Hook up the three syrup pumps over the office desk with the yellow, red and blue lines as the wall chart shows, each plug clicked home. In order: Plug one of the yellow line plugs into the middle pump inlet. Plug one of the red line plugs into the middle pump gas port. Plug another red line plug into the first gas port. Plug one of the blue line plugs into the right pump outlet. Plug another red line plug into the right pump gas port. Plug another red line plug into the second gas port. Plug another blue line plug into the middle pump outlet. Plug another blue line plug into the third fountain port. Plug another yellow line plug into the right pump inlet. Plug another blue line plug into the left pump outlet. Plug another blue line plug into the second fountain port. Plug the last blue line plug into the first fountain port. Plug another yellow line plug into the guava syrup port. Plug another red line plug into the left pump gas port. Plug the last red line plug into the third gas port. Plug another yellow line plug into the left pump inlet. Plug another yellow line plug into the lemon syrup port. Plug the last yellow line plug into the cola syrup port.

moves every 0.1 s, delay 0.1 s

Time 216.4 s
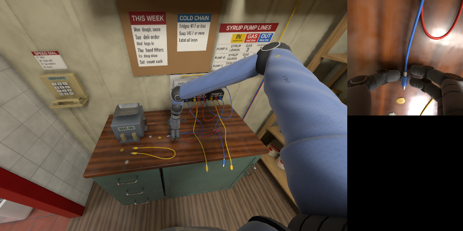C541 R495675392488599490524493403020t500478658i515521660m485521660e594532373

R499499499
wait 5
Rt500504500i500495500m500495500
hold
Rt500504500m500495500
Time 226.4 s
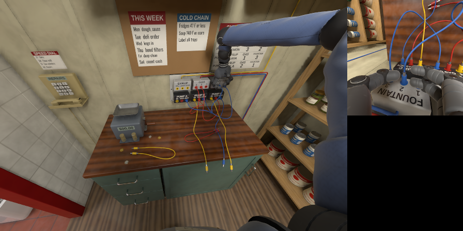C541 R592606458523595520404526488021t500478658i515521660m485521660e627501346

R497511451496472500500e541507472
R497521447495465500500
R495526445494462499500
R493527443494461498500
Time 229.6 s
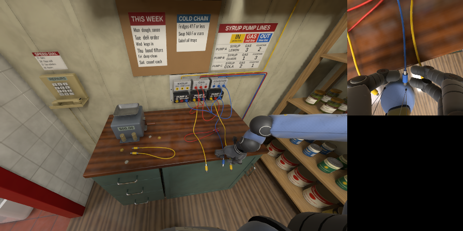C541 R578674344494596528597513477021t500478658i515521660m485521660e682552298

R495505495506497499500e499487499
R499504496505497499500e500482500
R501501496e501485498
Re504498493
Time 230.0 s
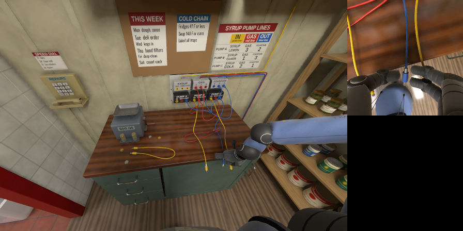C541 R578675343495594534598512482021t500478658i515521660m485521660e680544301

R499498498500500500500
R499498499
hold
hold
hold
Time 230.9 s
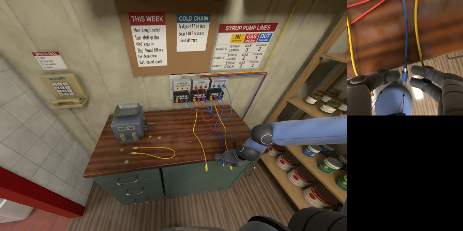C540 R577676343494594534598512482021t500478658i515521660m485521660e680546300

R499502501e505510491
R499501500e505508491
R499502500e506510491
R499502500e504508490
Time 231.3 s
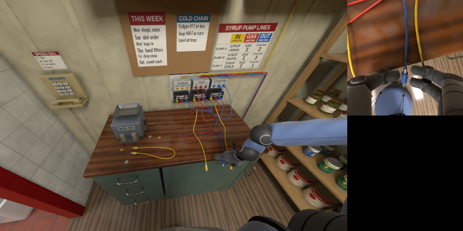C540 R577678343495594534598512482021t500478658i515521660m485521660e681549299

R499500500e505506492
hold
hold
hold
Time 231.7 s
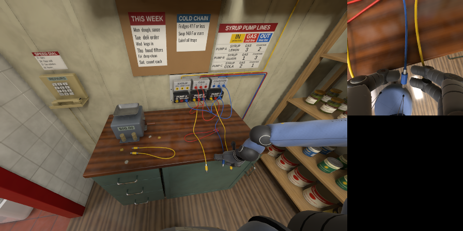C540 R577678343495594534598512482021t500478658i515521660m485521660e681550299

hold
hold
hold
Rt500504500i500495500m500495500
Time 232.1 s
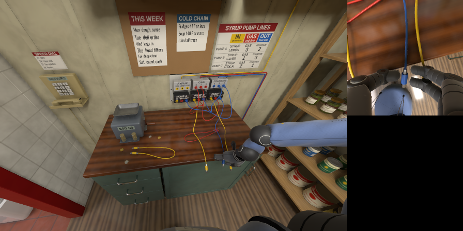C540 R577678344494594534598512482021t500478658i515521660m485521660e681550299

hold
Rt500504500i500495500m500495500
Rt500503500i500495500m500495500
Rt500503500i500495499m500495500
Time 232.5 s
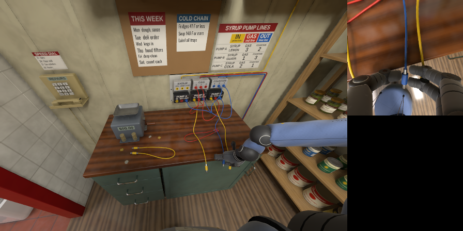C540 R577678344494594534598512482011t500482658i515517661m485516660e681550299

Rt500499500i500494499m500495500
Rt500498500i500494499m500501500
Rt500501499i500498499m500499499
Rt500510495i500493496m500493496
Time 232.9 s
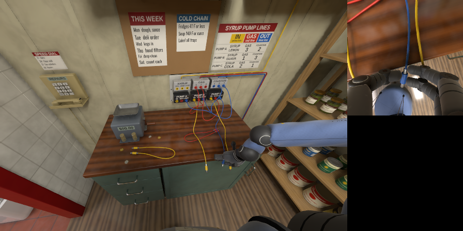C540 R577678343495594534598512482010t500481659i515514661m485514660e681550299

Rt500516491i500488493m500487493
Rt500518489i500485491m500485492
Rt500517489i500484491m500485492
Rt500517489
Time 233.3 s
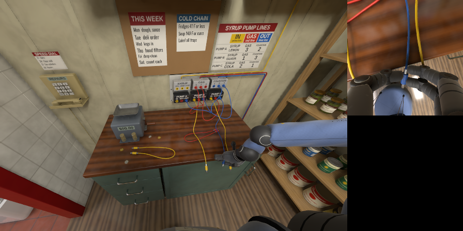C540 R577678343495594534598512482005t500485658i515513660m485513660e681550299

Rm500484492
Rt500517489
R498495501
R497492502
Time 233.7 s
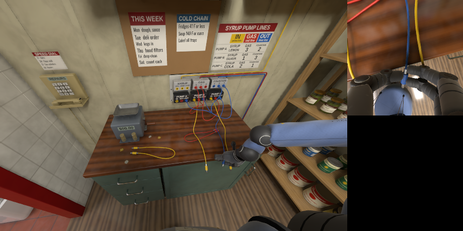C540 R577677343494594534598512482005t500485658i515513660m485513660e681550299

R497490502e504502494
R497490503e503501494
R497492501t500516490i500486493m500485492e503501495
R496492501t500513493i500489495m500488494e500495499
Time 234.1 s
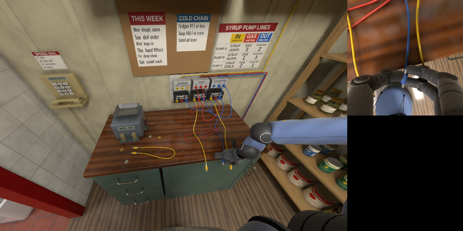C541 R577674344494594534598513482005t500485658i515512660m485513660e681549299

R497493500e497483504
R498491502t500513492i500489494e495475507
R498483508499506500500m500487494e492471511
R496474514498512501500e486466519
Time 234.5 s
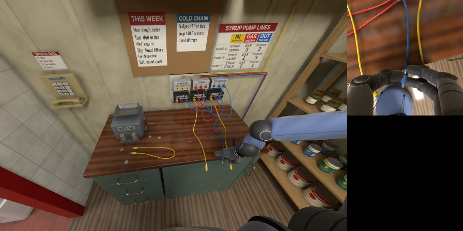C540 R576670347495594534597513479005t500485658i515512660m485513660e677539305

R496468520497519502500t500515491i500487493m500486493e481470524
R496464526497525502500t500517489i500486491m500485491e484481522
R497461532497529503500t500519488i500484491m500483491e489494517
R498458539496534504500e487492518
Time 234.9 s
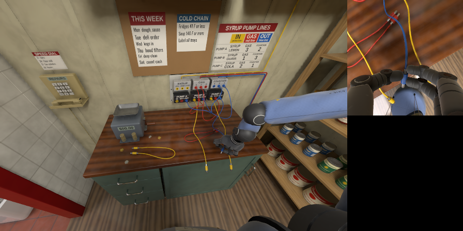C541 R575656358502595531583515447005t500485659i515512660m485512660e670530314

R499455544496538506500e482480518
R498455546497539506500m500483490e482473516
R498455548499539506500e484473513
R500457548500538506500e484477512
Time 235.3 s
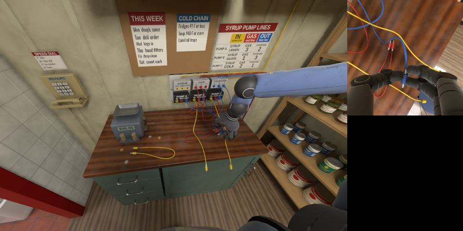C541 R575639375508597524546518413005t500485659i515512660m485512661e664522320

R502459548501538506500e485480511
R502460550502538507500e484483511
R503462551502538506500e484485513
R504464551503537506500e478476513
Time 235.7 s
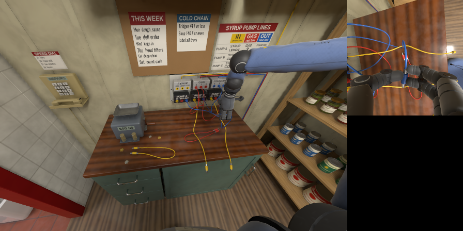C541 R577620400510598518481520404005t500485659i515512660m485512661e655510327

R505467553505537505500e475474514
R506468555506538504500e474481517
R507473555506538503500e473490521
R508479557507538503500e468491525
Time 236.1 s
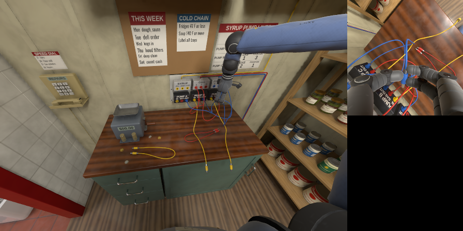C541 R580608424514597518431522431005t500485659i515512660m485512661e643500334

R507489556507537502500e461487527
R505502553508534500500e459496531
R503512544507529499500e465508530
R502516532505520499500
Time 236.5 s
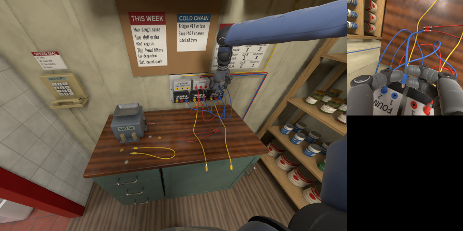C541 R583608447521596517406525476005t500485659i515512660m485512661e627498346

R501513523504512499500
R499509519
R498504514
R498501506t500518488i500485491m500484491
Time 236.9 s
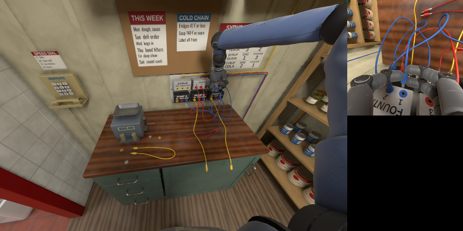C541 R583612455524596517404526488005t500485659i515512660m485512661e621501351

Rt500517490i500487493m500485492
R499498499t500514492i500489494m500487494
hold
Rm500487493
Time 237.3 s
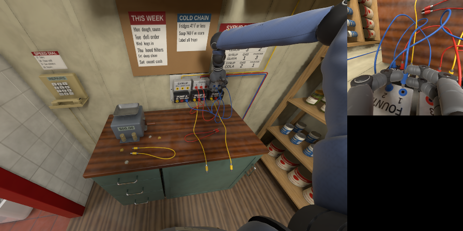C541 R583612457524595518404526487005t500485659i515512660m485512661e620502352

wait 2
R499498499
R499498501498499500500
R498498503497499500500
R498499504497499500500
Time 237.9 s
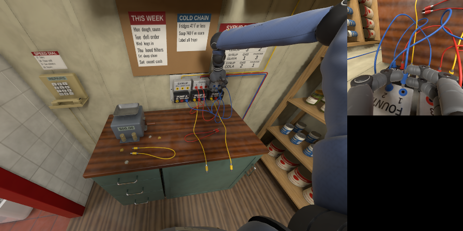C541 R583612457524596517404526486005t500485659i515512661m485512661e619502353

R499499504497499499500
R499499504498498499500
R499498504498498499500
R499498504497499500500
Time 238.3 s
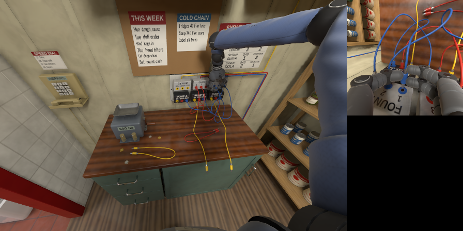C541 R583613459524596513405526483005t500485659i515512661m485512661e615503355

R499498504498499500500
R498499503
R499498503
R498498503
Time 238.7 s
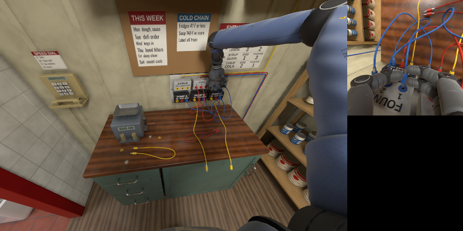C541 R583613462524597511405526481005t500485659i515512661m485512661e611503358

R498498503
R498498504
R499498504
R499498504t500516490i500487493m500485492
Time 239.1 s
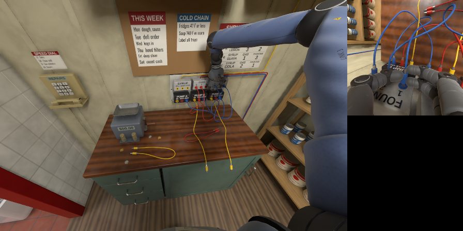C541 R583613464524596511405526481005t500485659i515512660m485512661e609504359

R498498504t500518489i500486492m500484491
R498498505t500520487i500484491m500483490
R498498506
R498498507m500482490
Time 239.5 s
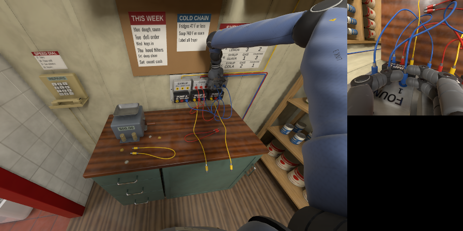C541 R583613466524596511405526481004t500485659i515511660m485512661e608505360

hold
R498498502e493501504
hold
R498498501
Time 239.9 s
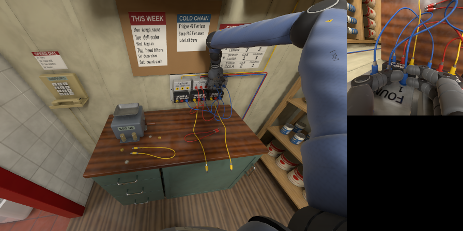C541 R583613467524596511405526481004t500485659i515511660m485513661e607504361

hold
hold
R499498499
hold
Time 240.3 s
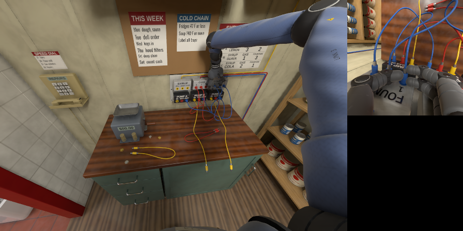C541 R583613467524596511405526481004t500485659i515511660m485512661e607504360

hold
hold
R499498498
hold
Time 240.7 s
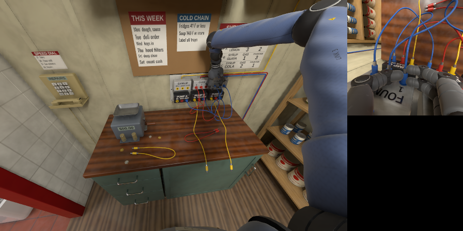C541 R583613466524596511405526481004t500485659i515511660m485513661e607504359

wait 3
Rt500514491i500491494m500488493
Rt500502497i500501498m500499497
Rt500493500i500509500m500507499
Rt500492501i500510500m500509499
Rt500492501i500509501m500509500
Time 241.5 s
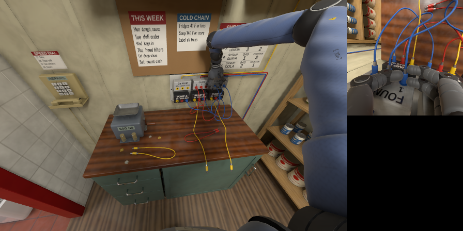C541 R583613466524596511405526481008t500483658i515514659m485514660e608504359

Rt500497500i500504500m500507500
Rt500500499i500501500m500502500
R498496498m500499500
R496487494
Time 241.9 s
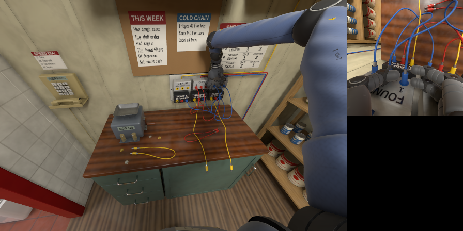C541 R583613466524596511405526481022t500477659i515522660m485523660e607503359

R494478488500499500500m500498500
R496478476499496500500
R498484466499492500500
R497498459498482501500e534493478
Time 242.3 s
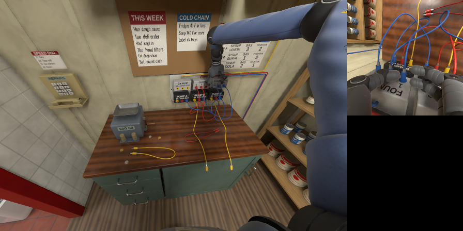C541 R582606459524596512406526477021t500477658i515522660m485521660e615498353

R492509454497473502500e539498476
R488518449496466502500e541504475
R485522446495462502500e541508475
R484525445495460501500e537511478
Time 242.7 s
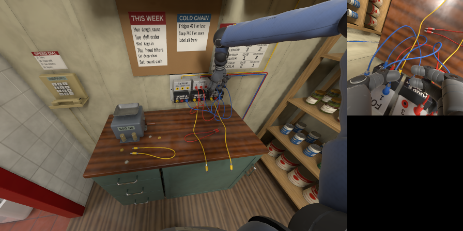C541 R578610439516597517424523439021t500478658i515522660m485521660e632497342

R483525447495460501500e532511480
R483526447495460500500
R483526446495461500500e529526487
R483526446495461499500e527529490
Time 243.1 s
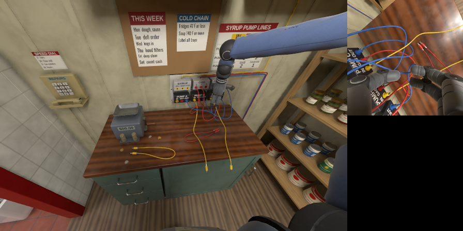C541 R571620420507598517465518408021t500478658i515522660m485521660e641500336

R484527447495460498500e519521492
R483526448496461498500e514519494
R482526448496462498500e515527497
R483525448497462497500
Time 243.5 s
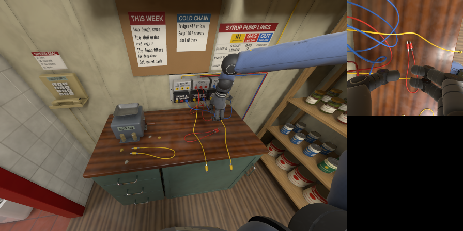C541 R564632397501599513523513403021t500478658i515522660m485521660e649509332

R483526448497461497500
R482526447498461496500
R482526447499461496500e495510508
R483526447499461496500e494509510
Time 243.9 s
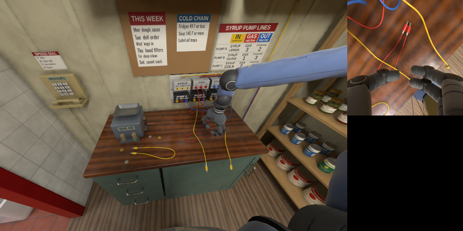C541 R556645372500599510578507438021t500478658i515522660m485521660e650516335

R484528448499461496500e492513513
R485529453500464497500e492517514
R488529458501467497500
R491525468501476498500e497528511
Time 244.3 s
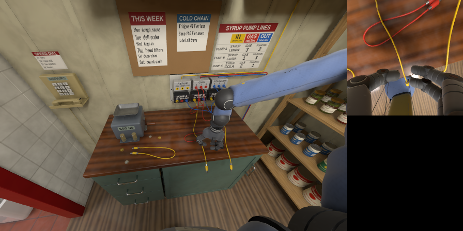C541 R551656353500600510599502484021t500478658i515522660m485521660e645520341

R494522478500485499500e506536505
R497521486500493500500e513540499
R500520491e513540496
R500513495
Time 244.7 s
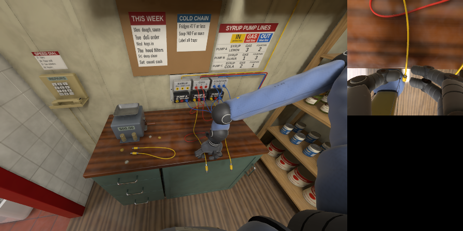C541 R548668342499599510599500510021t500478658i515522660m485521660e645538346

hold
hold
hold
hold
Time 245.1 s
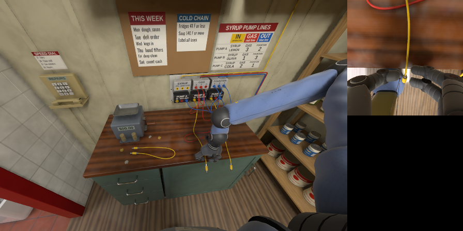C541 R548670342499599511600500510021t500478658i515522660m485521660e645539346

hold
R499500499
Re505502497
Re504500498
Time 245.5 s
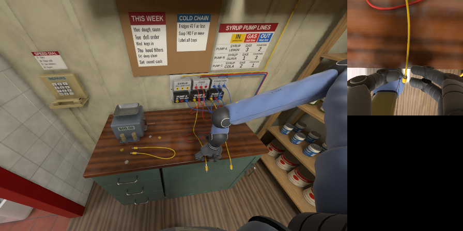C541 R548671342499599511600500510021t500478658i515522660m485521660e645539346

Re504498498
Re503498499
Re503497499
Re504497498
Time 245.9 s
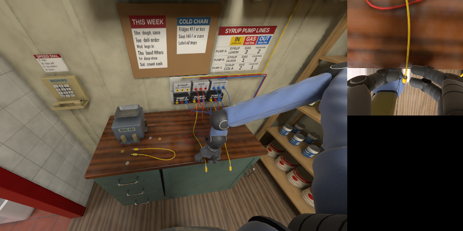C541 R548676342499599510600500510021t500478658i515522660m485521660e644543347

Re504496498
Re503495498
Re503496498
R499499499e504497497
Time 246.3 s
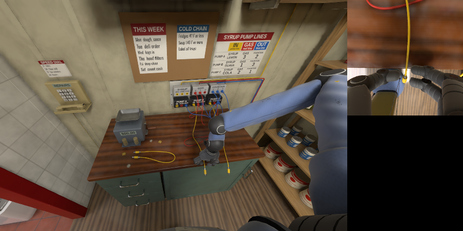C541 R548685342499599510600500510021t500478658i515522660m485521660e643549348

Re503495497
R499499499e503494498
Re503493498
Re503494497
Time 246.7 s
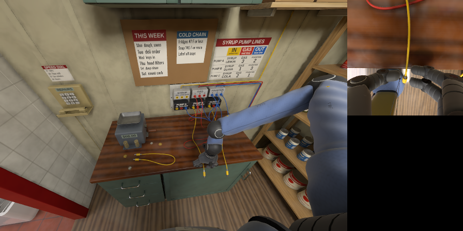C541 R548693342499599510600500510021t500478658i515522660m485521660e642555349

Re504495497
Re504496496
hold
R499497499e504497496
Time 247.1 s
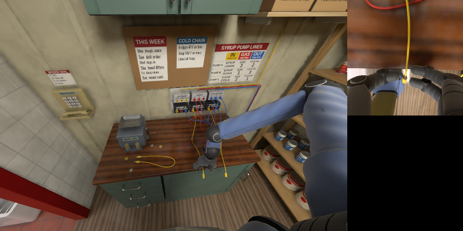C541 R548701342499599510600500510021t500478658i515522660m485521660e641561350

hold
hold
hold
hold
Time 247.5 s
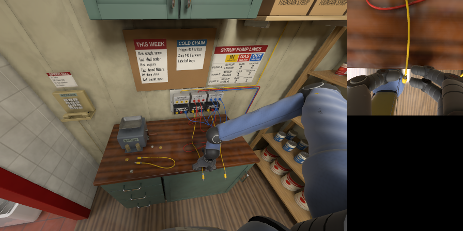C541 R548703342499599511600500510021t500478658i515522660m485521660e641562349

hold
R500501495505502500500e509514491
R500504491511503500500e514529486
R501506488513504500500e514536484
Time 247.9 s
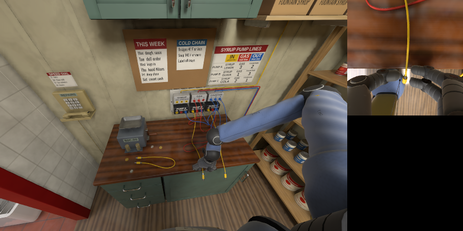C541 R548704341499599515600500508021t500478658i515522660m485521660e642564349

R501506489514504500500e512536484
R500506490514504500500e508532488
R500505490513504500500e503525492
R500505490514504500500e499524495
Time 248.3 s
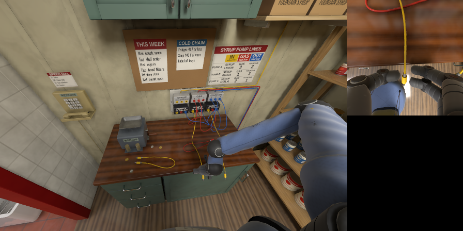C541 R549707337501593536600499501021t500478658i515522660m485521660e644581344

R499505489514504500500
R499506488513504500500e501533490
R499505489513503500500e513533477
R499502491509502500500e512521480
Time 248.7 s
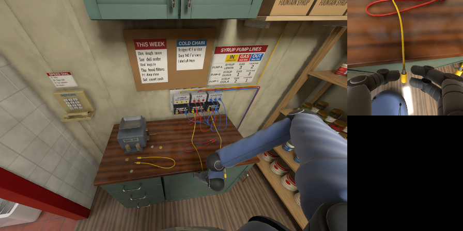C541 R550711334502585552600500496021t500478658i515521660m485521660e645595339

hold
hold
hold
hold
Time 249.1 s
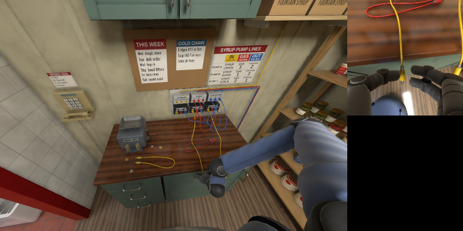C541 R550711334503583555600500495021t500478658i515522660m485521660e646597337

hold
R497497498e492493509
R497499499e484489517
R496500500e478485525
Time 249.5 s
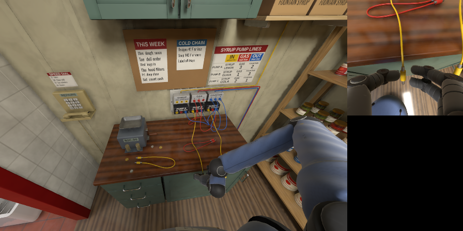C541 R550711334502583555600500495021t500478658i515522660m485521660e643595341

R496500501e475482527
R497501501e474482526
R498501500e473481526
R499501500e472481524
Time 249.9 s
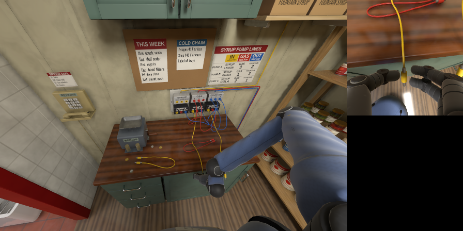C541 R550712334502583555600501496021t500478658i515522660m485521660e635591349

R499501500e472480523
R498500500e477484519
R498499500e487490509
hold
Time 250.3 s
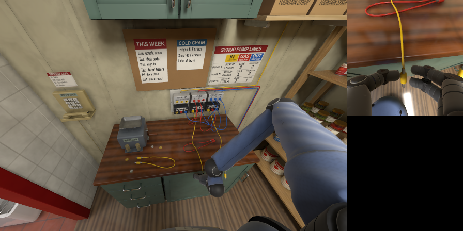C541 R550713335502583555600500495021t500478658i515521660m485521660e625584357

hold
hold
hold
hold
